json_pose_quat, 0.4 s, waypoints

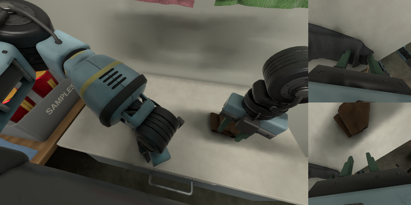R 413 -174 896, 0 0 -100, -43 -90 0, 39. L 349 49 798, 12 8 -99, -82 -56 -14, 53. Base. Head 12 50. Camera 215 16 1220, 63 13 -77, 21 -98 0
{"right": {"position": [0.413, -0.174, 0.896], "rotation": [0.002, 0.976, -0.218, 0.000], "gripper": 0.039}, "left": {"position": [0.349, 0.049, 0.798], "rotation": [0.063, -0.882, 0.466, -0.035], "gripper": 0.053}, "base": [0.000, 0.000, 0.000], "head": [0.208, 0.873]}

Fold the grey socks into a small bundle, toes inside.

{"right": {"position": [0.413, -0.174, 0.895]}, "left": {"position": [0.354, 0.053, 0.795], "rotation": [0.066, -0.882, 0.466, -0.031], "gripper": 0.036}, "head": [0.211, 0.872]}
